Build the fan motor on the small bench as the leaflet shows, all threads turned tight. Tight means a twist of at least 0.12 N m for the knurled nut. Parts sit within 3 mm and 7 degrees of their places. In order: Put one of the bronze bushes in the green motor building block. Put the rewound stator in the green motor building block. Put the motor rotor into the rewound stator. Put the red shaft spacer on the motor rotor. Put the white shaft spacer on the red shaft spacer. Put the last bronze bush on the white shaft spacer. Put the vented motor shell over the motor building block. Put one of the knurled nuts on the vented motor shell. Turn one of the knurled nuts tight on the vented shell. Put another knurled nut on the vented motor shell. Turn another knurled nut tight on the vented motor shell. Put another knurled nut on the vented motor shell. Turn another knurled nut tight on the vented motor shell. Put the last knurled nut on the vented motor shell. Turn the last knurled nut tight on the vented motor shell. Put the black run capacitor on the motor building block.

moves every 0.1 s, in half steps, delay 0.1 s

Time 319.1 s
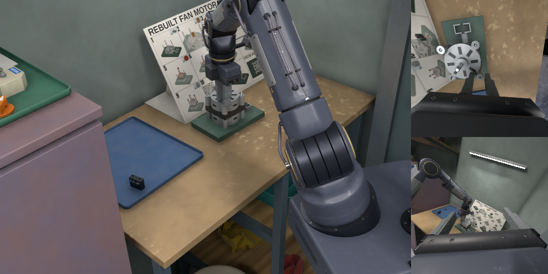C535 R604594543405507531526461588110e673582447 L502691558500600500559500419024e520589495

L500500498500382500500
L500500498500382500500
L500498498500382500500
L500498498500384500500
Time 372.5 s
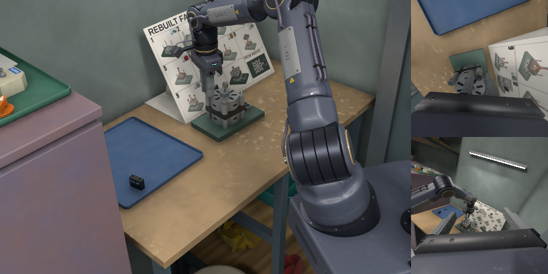C535 R604594543405507531526461588110e673582447 L491690572500600500449500586024e540603517

L500500498500384500500
L500500498500382500488
L500498498500384500500
L500498498500392500500
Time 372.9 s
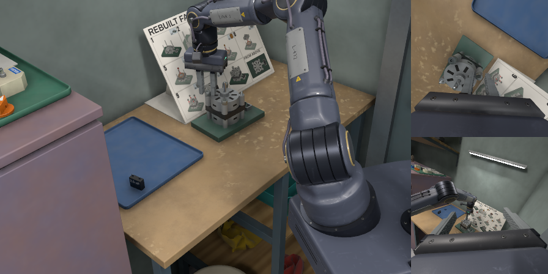C535 R604594543405507531526461588110e673582447 L491690572500600500402500522023e545607520

L500498498500430500500
L500498498500474500500
L500498498500500500494
L500498498500514500500e502502502
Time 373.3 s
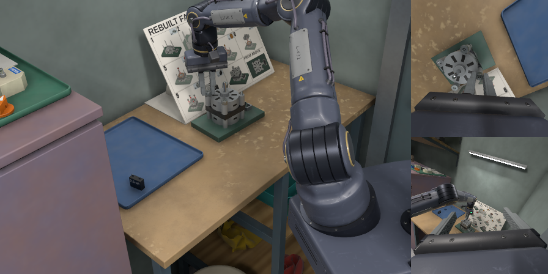C535 R604594543405507531526461588110e673582447 L491690572500600500402500481016e547610522

L500498498500550500500
L500498498500588500500
L500498498502612500500
L500498498502616500500
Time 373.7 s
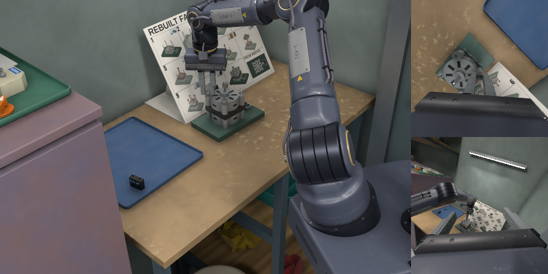C535 R604594543405507531526461588110e673582447 L491690572500600499403500523016e546608521

L498498498500618500500e476484486
L498498500500614500500
L498498500500616498500
L498498500500616498500
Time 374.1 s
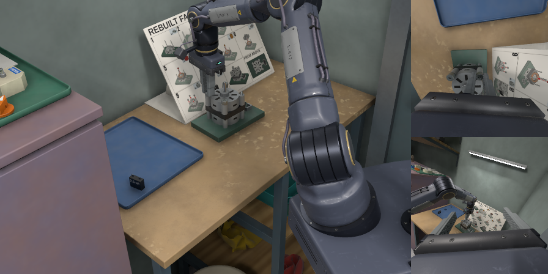C535 R604594543405507531526461588110e673582447 L492690571500600499451500587016e541604518

L498498500502614500500
L498498500502614500500e476488486
L498498502502618500500
L498498502502618500500
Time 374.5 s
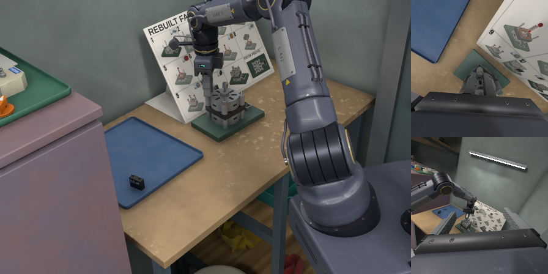C535 R604594543405507531526461588110e673582447 L492690571500600499529501596016e535601514

L498498502502618500500
L498498502502616500500
L498498502502616498500e474494488
L500498502502618498500
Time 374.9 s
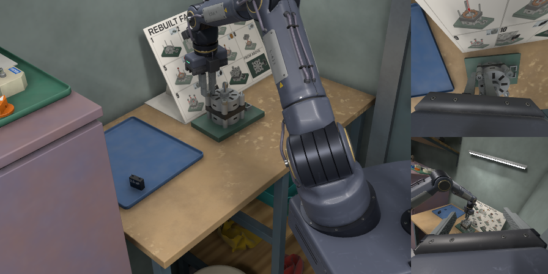C535 R604594543405507531526461588110e673582447 L491690571500600499590500543016e529599511

L500498502502616500500
L500498502502614500500
L500498502502616500500
L500498502502616498500
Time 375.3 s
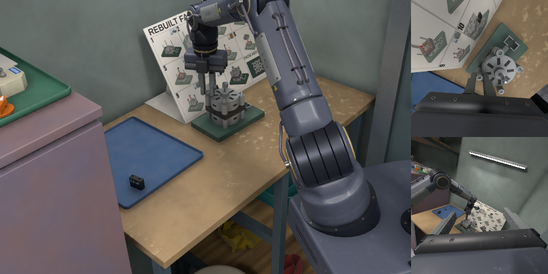C535 R604594543405507531526461588110e673582447 L491690571500600499593500463016e524598509

L502498502502616498500
L502498502502614498500
L502498502502616500500
L502498502502614500500e479504491
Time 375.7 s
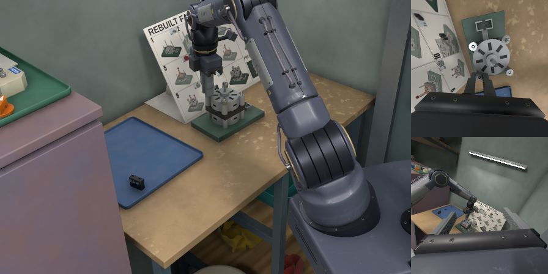C535 R604594543405507531526461588110e673582447 L491690571500600499537499407016e517598506

L502498502502616498500
L502498500502616498500
L502498500502616498500
L502498500502610500510
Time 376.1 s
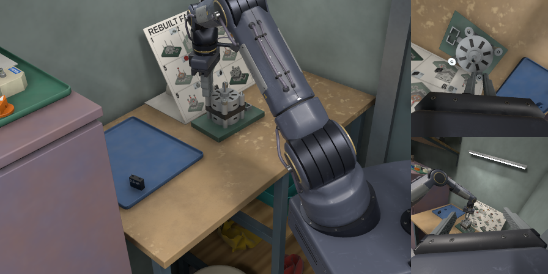C535 R604594543405507531526461588110e673582447 L491690571500600500457500410016e512599503

L502498500502574500508
L502498500500532498500
hold
hold
